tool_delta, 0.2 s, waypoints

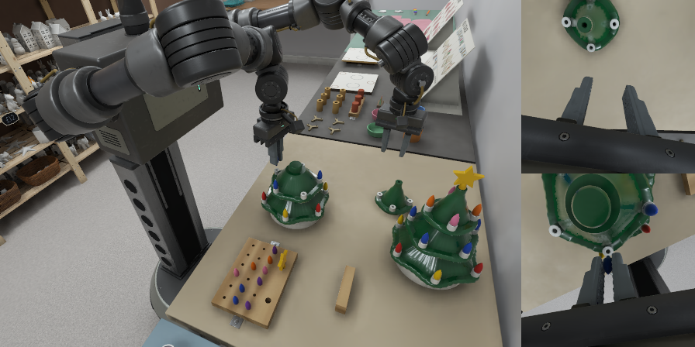R 5 476 645, 0 100 0, -65 0 -76, 11. L 332 499 683, 1 100 0, -81 0 59, 38. Base. Camera 1460, -5 63 77, 100 8 0

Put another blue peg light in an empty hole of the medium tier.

R500499511500500500497 L500500500500500500500 B500500500
